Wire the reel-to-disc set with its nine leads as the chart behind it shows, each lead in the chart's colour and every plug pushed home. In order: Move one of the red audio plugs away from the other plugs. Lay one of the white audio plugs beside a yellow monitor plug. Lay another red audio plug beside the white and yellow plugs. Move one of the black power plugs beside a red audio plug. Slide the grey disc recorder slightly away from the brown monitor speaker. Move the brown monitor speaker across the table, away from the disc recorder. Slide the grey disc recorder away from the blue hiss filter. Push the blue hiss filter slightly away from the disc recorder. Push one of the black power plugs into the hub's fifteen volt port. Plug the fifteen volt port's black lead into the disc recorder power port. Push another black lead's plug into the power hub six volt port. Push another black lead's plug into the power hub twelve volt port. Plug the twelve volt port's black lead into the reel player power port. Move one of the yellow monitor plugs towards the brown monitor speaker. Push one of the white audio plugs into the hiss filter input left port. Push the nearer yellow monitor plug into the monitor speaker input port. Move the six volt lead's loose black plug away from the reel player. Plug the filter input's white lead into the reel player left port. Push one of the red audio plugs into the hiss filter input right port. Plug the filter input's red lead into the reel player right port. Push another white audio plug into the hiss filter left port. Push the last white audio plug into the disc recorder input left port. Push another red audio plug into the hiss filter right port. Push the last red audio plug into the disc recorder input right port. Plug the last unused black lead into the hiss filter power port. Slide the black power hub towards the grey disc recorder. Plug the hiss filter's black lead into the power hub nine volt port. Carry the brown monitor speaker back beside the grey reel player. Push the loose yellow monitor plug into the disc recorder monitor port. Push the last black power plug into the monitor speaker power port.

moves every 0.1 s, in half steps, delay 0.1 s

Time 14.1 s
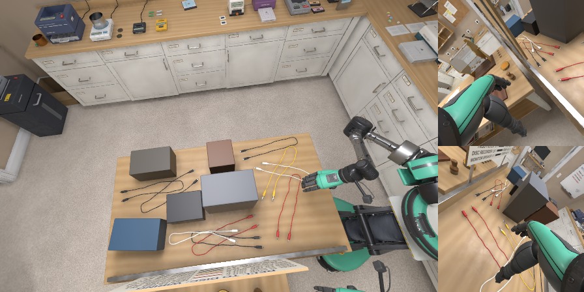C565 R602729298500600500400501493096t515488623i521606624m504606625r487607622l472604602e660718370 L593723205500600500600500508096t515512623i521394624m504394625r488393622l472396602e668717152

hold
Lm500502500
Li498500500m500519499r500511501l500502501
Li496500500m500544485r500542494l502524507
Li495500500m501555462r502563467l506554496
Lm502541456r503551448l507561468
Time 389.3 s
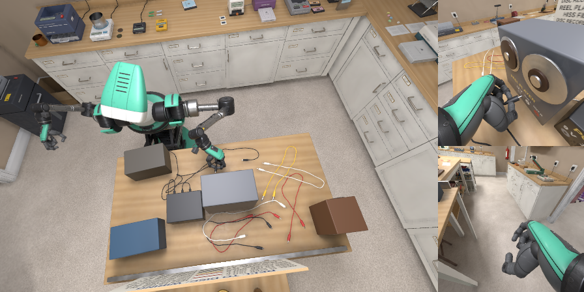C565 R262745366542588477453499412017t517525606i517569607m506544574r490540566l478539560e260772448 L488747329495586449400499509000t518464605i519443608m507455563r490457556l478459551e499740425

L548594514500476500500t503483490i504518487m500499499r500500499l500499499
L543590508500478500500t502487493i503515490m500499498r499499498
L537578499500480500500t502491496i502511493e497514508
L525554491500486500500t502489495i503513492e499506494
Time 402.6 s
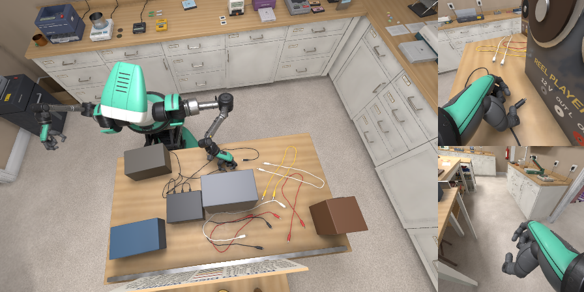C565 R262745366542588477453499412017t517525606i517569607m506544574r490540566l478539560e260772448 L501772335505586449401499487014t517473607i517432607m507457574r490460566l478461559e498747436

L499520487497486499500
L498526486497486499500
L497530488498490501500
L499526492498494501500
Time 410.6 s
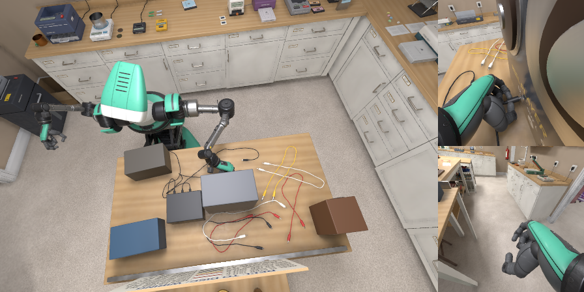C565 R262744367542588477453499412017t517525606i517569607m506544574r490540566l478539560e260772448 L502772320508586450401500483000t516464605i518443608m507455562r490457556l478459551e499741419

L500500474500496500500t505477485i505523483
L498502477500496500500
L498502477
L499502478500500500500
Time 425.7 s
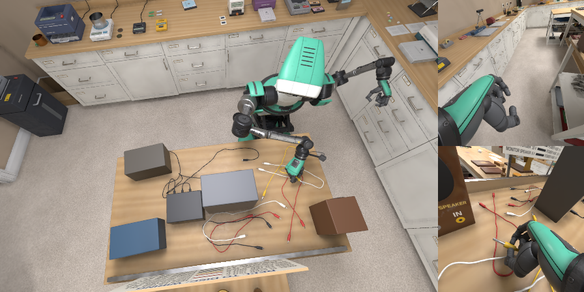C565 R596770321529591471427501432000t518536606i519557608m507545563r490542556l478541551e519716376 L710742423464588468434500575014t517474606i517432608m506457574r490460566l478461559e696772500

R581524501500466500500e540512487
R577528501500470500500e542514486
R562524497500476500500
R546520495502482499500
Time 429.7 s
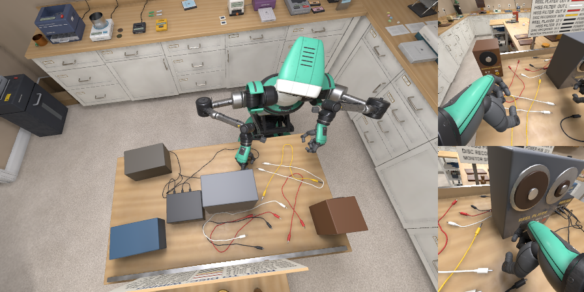C565 R527758336537589472438501421015t518526606i517568607m506543574r490540566l479539559e466739424 L594730350446583489476498597014t517474606i517432608m506457574r490460566l478461559e693721401

R392482519499508498500e494552562 L425574474499514498500e453522462
R392482519500508500500 L425572474499514498500e453522464
R397482519498506501500 L424572472500512500500e447524464
R401484519497506499500e503524547 L424574472502512499500e445528465
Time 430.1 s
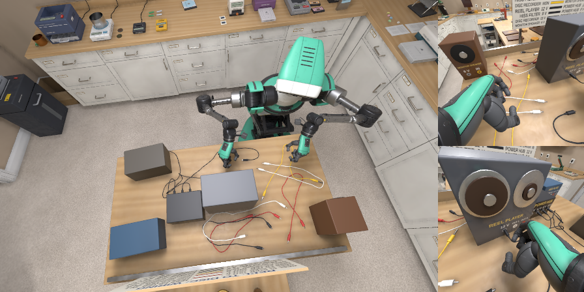C565 R505754340536588469435500424015t518526606i517568607m506543574r490540566l479539559e464750438 L577746345447584494486498599014t517474606i517432608m506457574r490460566l478461559e683726392

R423486514 L424574472499514498500e442528468
R448492510500504500500 L427574473499514498500e441532471
R476492504 L431570473499512498500e444532477
R493498503 L440566478499508498500e448530481
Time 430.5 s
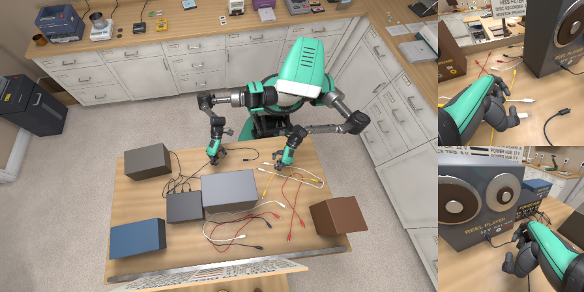C565 R490752342536587467432500426015t518526606i517568607m506543574r490540566l479539559e465754445 L561762339448585500496498600014t517474606i517432608m506457574r490460566l478461559e670731385

L456550484498506501500e462522488
L474532492
L494514496
L501504497
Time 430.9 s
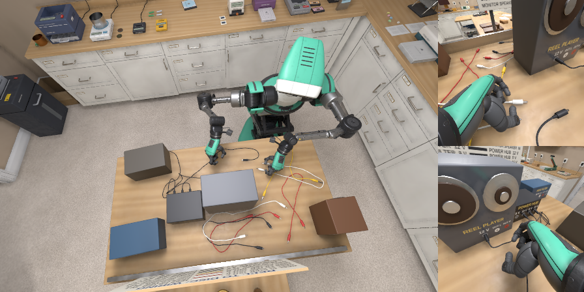C565 R490751342536587467432500426015t518526606i517568607m506543574r490540566l479539559e465754445 L553771337448586502500498600014t517474606i517432608m506457574r490460566l478461559e661736382

L504500498
hold
L500500500
L497504499500494500500
L496510495500488500500
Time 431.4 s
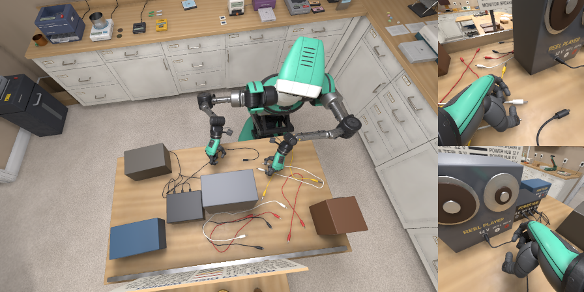C565 R490751342536587467432500426015t518526606i517568607m506543574r490540566l479539559e465754445 L553772337448585501500498600014t517474606i517432608m506457574r490460566l478461559e661737382

L493518494500482500500
L490524493500480500500
L489528494500484500500
L489528496
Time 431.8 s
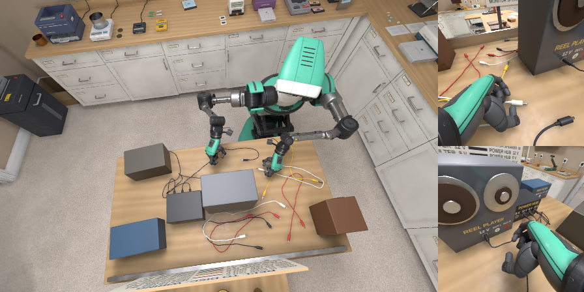C565 R490751342536588467432500426015t518526606i517568607m506543574r490540566l479539559e465754445 L551775335448585496489498599014t517474606i517432608m506457574r490460566l478461559e658738381

L493520499500496500500
L497512499
hold
hold
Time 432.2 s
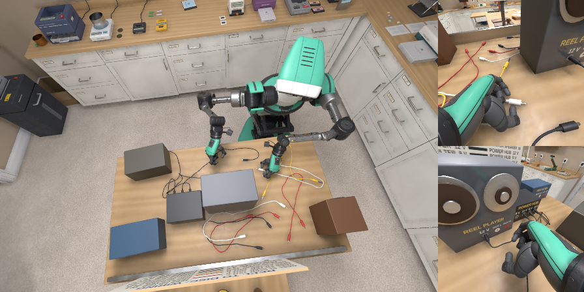C565 R490751342536587467432500426015t518526606i517568607m506543574r490540566l479539559e465754445 L550779334448585493484498599014t518474606i517432608m506457574r490460566l478461559e655740381

Lr500500501
L499506503
hold
Lt499500501
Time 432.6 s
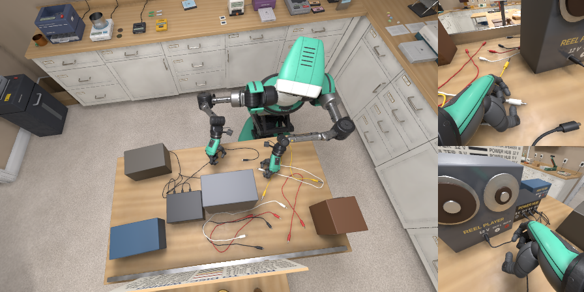C565 R490751342536587467432500426015t518526606i517568607m506543574r490540566l479539559e465754445 L550779335449586493484499599014t518474606i517432608m506457574r490460566l478461559e655740381

hold
Lt499498500i500502500
L500502500t500495500i501505500
L500498500
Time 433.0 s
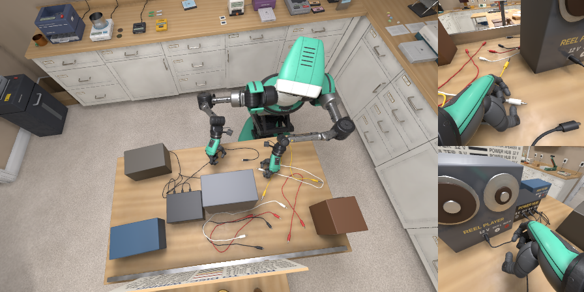C565 R490751342536587467432500426015t518526606i517568607m506543574r490540566l479539559e465754445 L550779335449586493484499599014t518473607i517433608m506457574r490460566l478461559e655740381

Li501505500
Li500505500
R500498500 Lt500499500i500505500
Lt500498500i500505500
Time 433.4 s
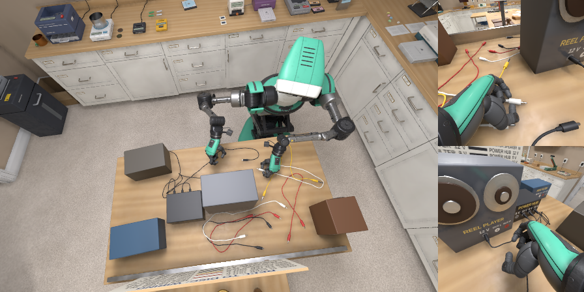C565 R490751342536587467432500426015t518526606i517568607m506543574r490540566l479539559e465754445 L550779335449586493484498599006t518469607i518439608m506457574r490460566l478461559e655740381

Lt500497500i500500499
Lt501492496i502509496m500500499r500500499
L498494501t502483489i504517489m501500497r500500497l501500498
L500488500t503476483i505524483
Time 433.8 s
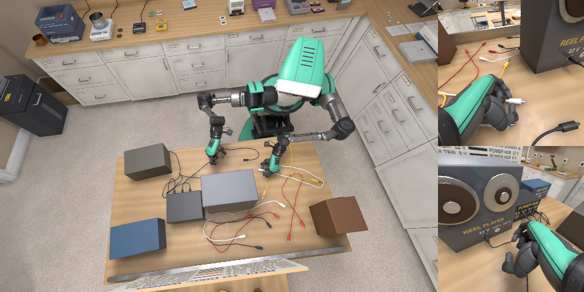C565 R490751342536587467432500426015t518526606i517568607m506543574r490540566l479539559e465754445 L550779335449586493484498599003t518466607i519441608m506457574r490460566l478461559e655740381

L500478500m500500497r500500497l501500497e498482501
L501472502t502477485m500500497r500500497
L500472500m500500497r500500497l500500498
L500480500m500500497r500500497l500500498
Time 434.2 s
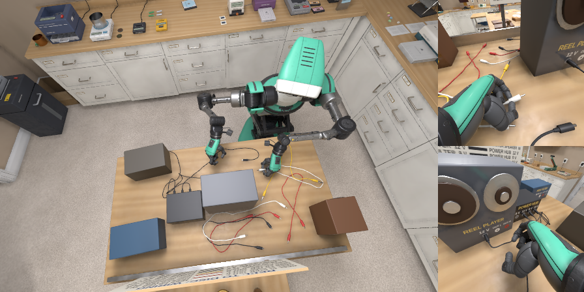C565 R490751342536587467432500426015t518526606i517568607m506543574r490540566l479539559e465754445 L550775335448585493484498599000t519464606i519443608m506457570r490460562l479461556e655737381

L500490500m500500497r500500497l500499498
hold
Lm500500497r500499498l500499498
hold
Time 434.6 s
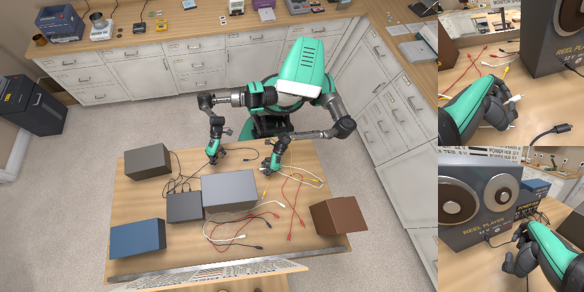C565 R490751342536587467432500426015t518526606i517568607m506543574r490540566l479539559e465754445 L550773335448585493484498599000t519464606i518442608m507457566r490460559l479460553e655736381

R502500499 L501498502
R514502496500504500500 L509490500m500499499r499499499l500499499
R530506489500510500500 L520478500499500498500
R557510480503518501500 L538460501
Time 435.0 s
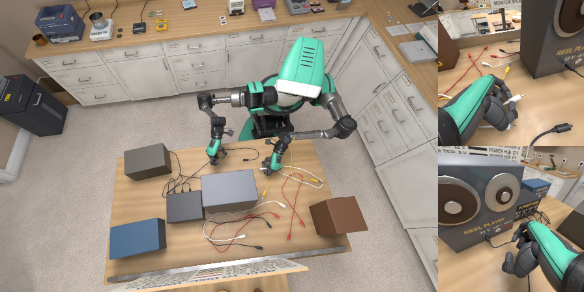C565 R492752342535587466431500428015t518526606i517568607m506543574r490540566l479539559e465754445 L551772335449585493484498599000t519464606i518442608m507456563r490459557l478459552e655736381

R579516470503526501500 L554444503m500499499r500499499
R594518465503530501500 L561436504
R598520464503532501500 L563434503497500499500e554472518
R598520464504532500500 L564436502497498499500e553470521
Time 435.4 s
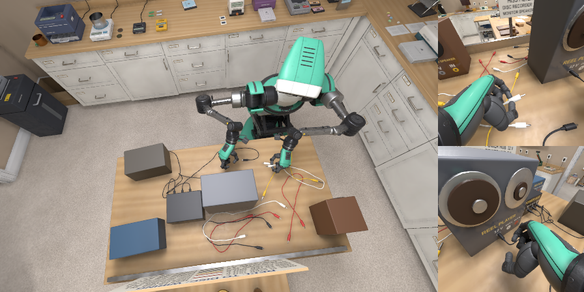C565 R510756334526589462417501444015t518526606i517568607m506543574r490540566l479539559e465742428 L563758335449586492484499599000t519464606i518442608m506455562r490458556l478458551e667731384

R599520463504532500500 L567438503r500499499l500500499e554472524
R599520463503532501500 L575442506500496500500
R599520463503532501500e573438383 L583448510500494500500
R600520465504532500500e586448388 L588454512500492500500
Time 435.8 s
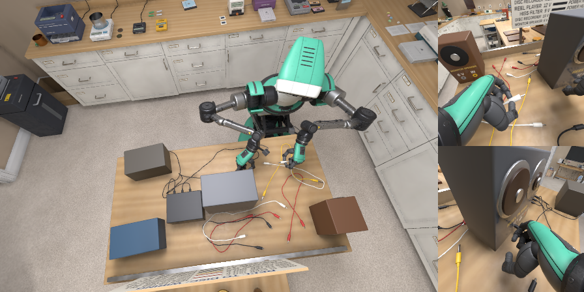C565 R528760328517590459407501462015t518526606i517568607m506543574r490540566l479539559e473731409 L577747336449585490482500598000t519464606i518442608m506455562r490457556l478458551e676727388

R595518463504532500500e597456398 L588454512502492499500
R583524455504532498500 L588454512501492497500
R566528442502532499500 L588454512501492497500
R544532435502528499500 L588454512499492498500
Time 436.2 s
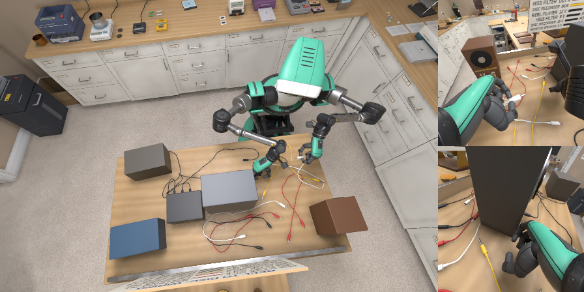C565 R546765319507591459401501486015t518526606i517568607m506543574r490540566l479539559e492723387 L595738339450586487476500597000t519464606i518442608m506455562r490457556l478458551e689725396

R524536435502522499500 L589458513500492500500e551498547
R509532450502514499500 L589468520500490500500e551500552
R502522471500506500500 L590478526502490499500e554502559
R499512487499502498500 L589492533502492499500
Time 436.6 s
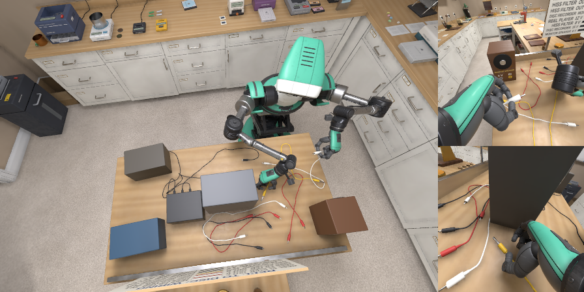C565 R550772307501592460400501500015t518526606i517568607m506543574r490540566l479539559e508724377 L614730342451585484469500595000t519464606i518442608m506455562r490457556l478458551e700725406

L589498539500492500500
L590504541499492498500
L591506543501492497500
L590506541502490499500
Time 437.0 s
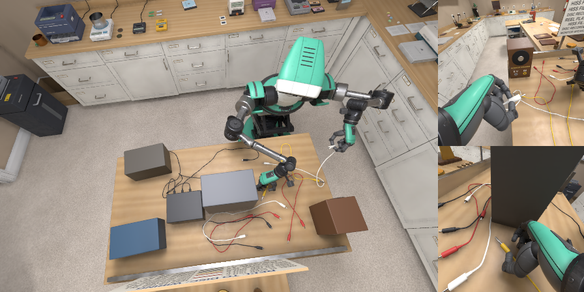C565 R550773306502591460400502501015t518526606i517568607m506543574r490540566l479539559e508725376 L636730352452586480463501593000t519464606i518442608m506455562r490457556l478458551e713731425

L590506541502490499500
L590506541502492499500
L591506543502492499500
L590506541502492499500
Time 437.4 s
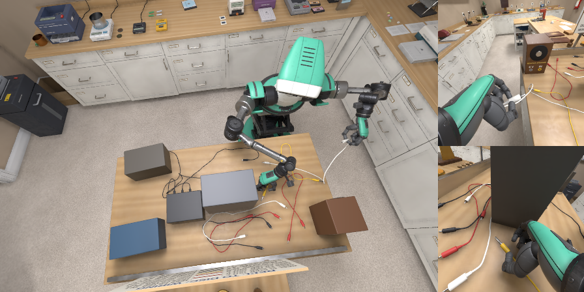C565 R550773306502591460400502500015t518526606i517568607m506543574r490540566l479539559e508725376 L653731359453585478457500590000t519464606i518442608m506455562r490457556l478458551e719735439

L590504541502492499500
L590504541502490499500
L590504541500490500500
L588504540499492498500e490522581
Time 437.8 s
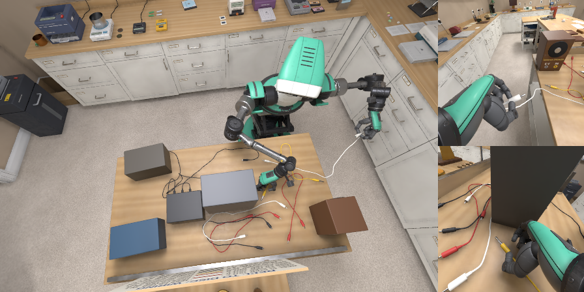C565 R550773306502591460400502500015t518526606i517568607m506543574r490540566l479539559e508725376 L672733368455586475451500587000t519464606i518442608m506455562r490457556l478458551e720739460

L585504539500492500500e487526565
L566504532502494499500
L546502521502494499500
L522500510
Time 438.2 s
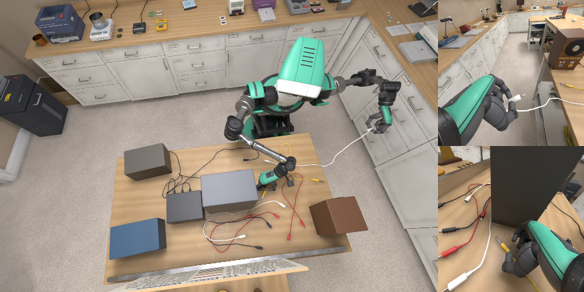C565 R550773306502591460400502500015t518526606i517568607m506543574r490540566l479539559e508725376 L689734376456586473447500585000t519464606i518442608m506455562r490457556l478458551e717744476

hold
L500500500
hold
R500500500
hold
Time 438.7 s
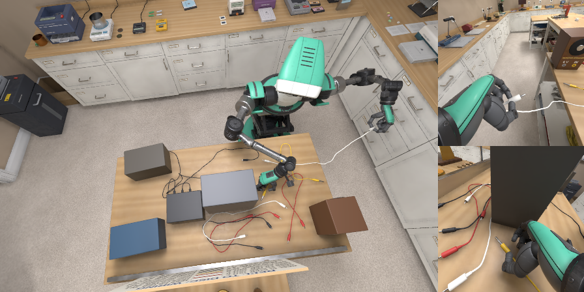C565 R550773306502591460400502500015t518526606i517568607m506543574r490540566l479539559e508725376 L690734376456586473446500584000t519464606i518442608m506455562r490457556l478458551e717745476

hold
hold
hold
hold
hold
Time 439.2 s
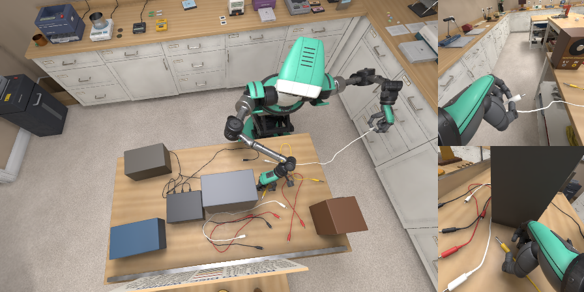C565 R550773306502591460400502500015t518526606i517568607m506543574r490540566l479539559e508725376 L690734376457586473446500584000t519464606i518442608m506455562r490457556l478458551e717745476

R497506499500502500500
R496514495500504500500
R496522491500506500500
R496528491500506500500
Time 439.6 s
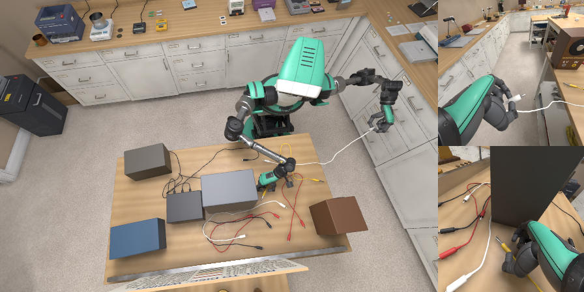C565 R550775305501591460400502503015t518526606i517568607m506543574r490540566l479539559e509727375 L690734376457586473446500584000t519464606i518442608m506455562r490457556l478458551e717745476

R497528493
R498524495500502500500
R498518496
R499512498
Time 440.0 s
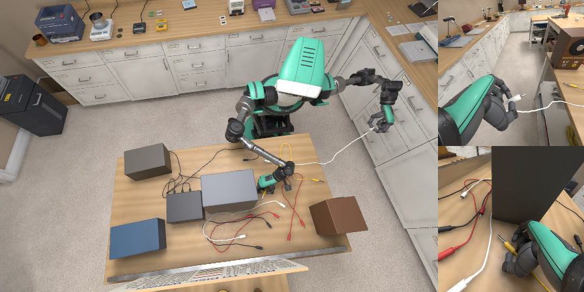C565 R549780304500592460400502505015t518526606i517568607m506543574r490540566l479539559e510729375 L690734376457586473446500584000t519464606i518442608m506455562r490457556l478458551e717745476

hold
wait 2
R500500500t500505500i500496501
R500498500e503490501
Ri500496501e503490501
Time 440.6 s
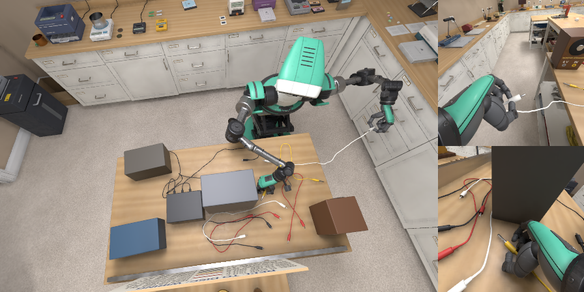C565 R549781303500591460400502505014t518527606i518567607m506543574r490540566l479539559e510730374 L690734376457586473446500584000t519464606i518442608m506455562r490457556l478458551e717745476

R502498499t500502500i500495500
Ri501495500
Rt500502500i501495500
Rt500503500i501495500
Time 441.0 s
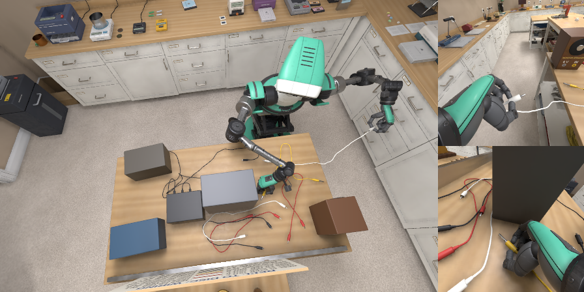C565 R549781303500592460400502505006t518531606i518561608m507543574r490540566l479539559e510728374 L690734376457586473446500584000t519464606i518442608m506455562r490457556l478458551e717744476

Rt500499500i500499500
R498494501t501506497i501493496m500500498r500500499l500500499
R498490501t502514492i503487491m500500497r500500497l500500497
R501480502t502519490i503484489m500500497
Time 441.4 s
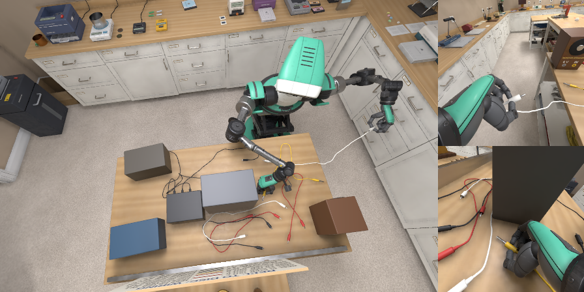C565 R549780303500592460400502505004t518532606i519558608m507543574r490540566l479539559e510728375 L690734376457586473446500584000t519464606i518442608m506455562r490457556l478458551e717744476

R502468505498496501500m500500497r500500497l501500497
R506454515498488501500t503519490i504483490m500500497r500500497l501501498
R508444523500480500500t502515492i503486492m500500497l501501498
R512436532500472500500t501510495i502490494m500500497r500500497l500500498
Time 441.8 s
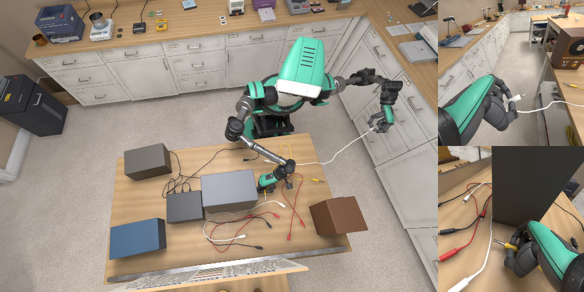C565 R550774305501591459400502501001t518535606i519557607m507544570r490540562l479539556e509726376 L690734376456586473446500584000t519464606i518442608m506455562r490457556l478458551e717744476

R512430538500466500500t501508496i502491495m500500497l500500498
R514428542500464500500t501510494i502489493m500500497r500501497l500500498e464466533
R516428541500466500500t501513493i501487492m500500497l500501498e468470532
R514426537501466502500t502515492i503486491r500501498e472474530
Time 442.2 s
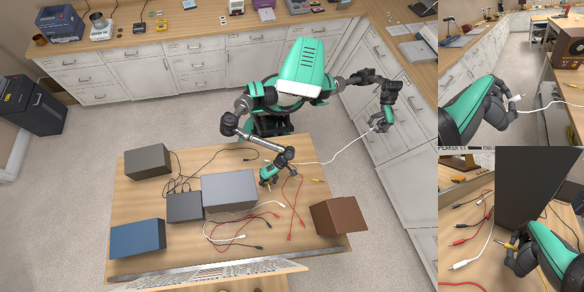C565 R553760312510591460402502479000t518535606i519556608m507544566r490540559l479540553e501720382 L690734376456586473446500584000t519464606i518442608m506455562r490457556l478458551e717744476

R513426536501464502500t502516491i503485490m500501498r500501498l500501499
R513424536500464500500l500501499
R513426534502464499500m500501499r499501499
R512424532502464499500t501511494i502488493m500501499r499501499l500501499
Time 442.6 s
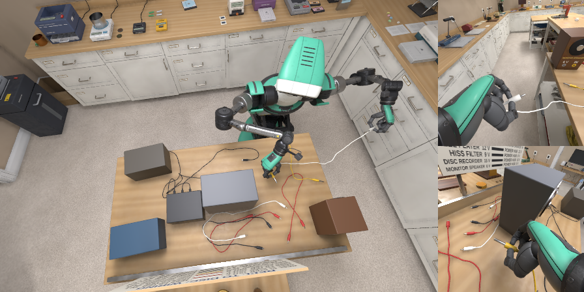C565 R556745320519591464411501455001t518535606i519556608m507544563r490542556l478541551e495716388 L690734376456586473446500584000t519464606i518442608m506455562r490457556l478458551e717744476

R513426534500464500500t501507496i502492495
R511426535500466500500r500501499e483482527
R509432531500468500500t502508496r500501500
R508446523500476500500
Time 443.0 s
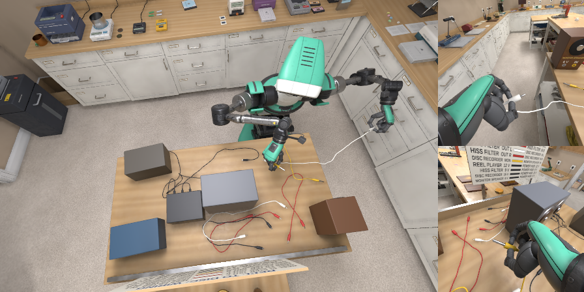C565 R559729327528591471425502434002t517535606i521556608m507545562r490542556l478542550e492713393 L690734376457586473446500584000t519464606i518442608m506455562r490457556l478458551e717744476

R506464515500484500500
R503482507500490500500
hold
hold
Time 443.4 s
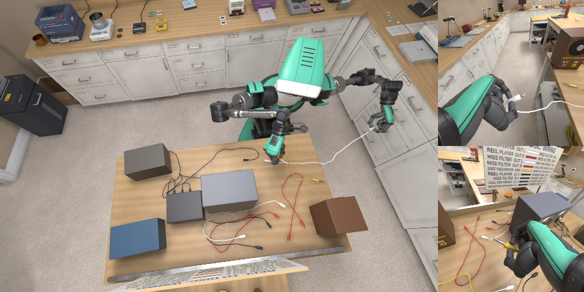C565 R560721331531592475435501424002t518534606i520556608m507545562r490543556l478542550e491711395 L690734376456586473446500584000t519464606i518442608m506455562r490457556l478458551e717745476

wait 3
R501500502
hold
R502500499
hold
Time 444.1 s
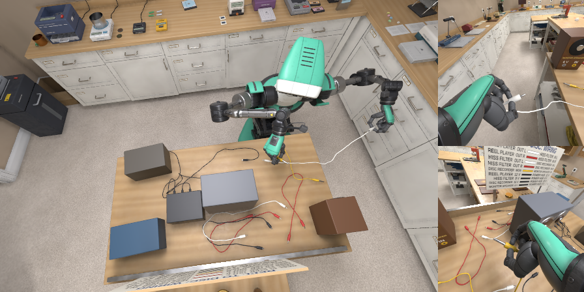C565 R560721331532591475435502424002t518534606i520556608m507545562r490543556l478542550e490711395 L690734376457586473446500584000t519464606i518442608m506455562r490457556l478458551e717745476

R500500500
hold
B499500500
B491500500
B476500500
